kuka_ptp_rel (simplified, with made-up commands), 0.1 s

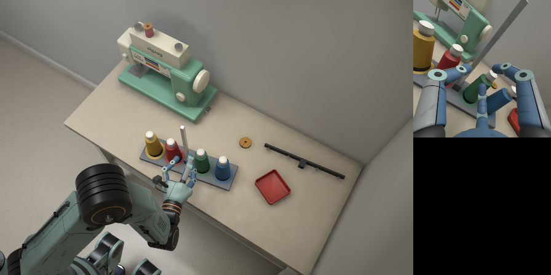R joints 36 30 135 123 87 -88, 465 -110 148, 93 36 -10, 37 -92 10, 43, tips 0 -30 146, 25 15 147, -25 15 146. Torso joints 143. Base. Camera 133 -456 1230, 36 28 -89, 56 -83 -3

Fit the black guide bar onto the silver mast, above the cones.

PTP_REL {A1 2.14, A2 -0.48, A3 -3.81, A4 -6.94, A5 -2.45, A6 0.21}
GRIP(43.7)
